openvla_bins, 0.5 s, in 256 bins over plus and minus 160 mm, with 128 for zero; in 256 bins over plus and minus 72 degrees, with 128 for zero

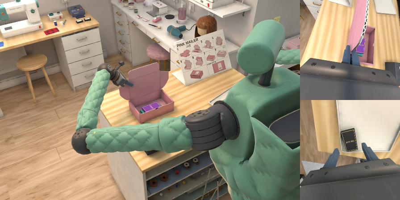R 729 -92 1926, 4 78 63, -81 -34 47, 70. L -118 -97 1808, 66 33 68, 46 54 -70, 2. Base. Camera 1251, -4 -78 -63

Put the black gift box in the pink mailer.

138 143 156 128 127 128 139 128 128 128 128 128 128 0 128 128 128
